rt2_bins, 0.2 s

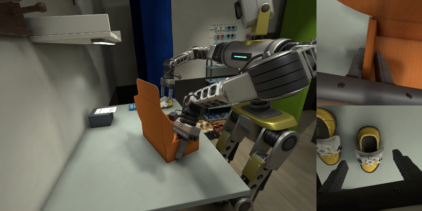R 345 -377 79, 15 4 -99, -25 97 0, 86. L 459 142 24, 45 22 -87, 18 -97 -15, 21. Base. Camera 617 600 412, -20 -91 -36, -97 24 -7

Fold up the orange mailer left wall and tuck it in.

0 130 129 127 128 128 128 56 128 128 128 128 128 128 214 128 128 128
